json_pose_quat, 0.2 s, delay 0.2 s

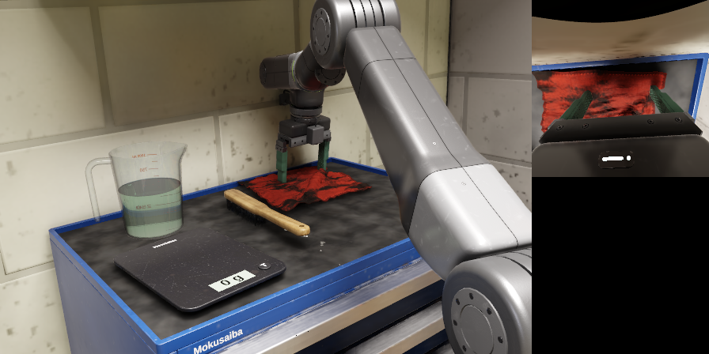R 779 -187 15, 14 2 -99, 17 -99 1, 107. Camera -206 386 343, 86 -42 -28, -45 -89 -6
{"arm": {"position": [0.779, -0.187, 0.015], "rotation": [0.002, -0.994, -0.086, -0.071], "gripper": 0.107}}

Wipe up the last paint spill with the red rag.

{"arm": {"position": [0.784, -0.219, 0.012], "rotation": [0.008, -0.994, -0.083, -0.070]}}
